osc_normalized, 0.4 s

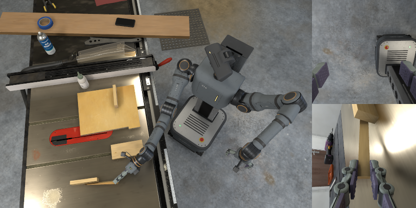R 866 -152 45, 88 -27 -38, -43 -16 -89, 18. L 402 339 128, 0 0 -100, 0 -100 0, 106. Camera 885 128 1460, -34 -24 -91, -58 81 0

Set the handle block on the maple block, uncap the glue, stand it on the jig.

[-0.032, 0.005, 0.009, -0.001, 0.032, -0.044, 0.81, 0.000, 0.000, 0.000, 0.000, 0.000, 0.000, -1.00]
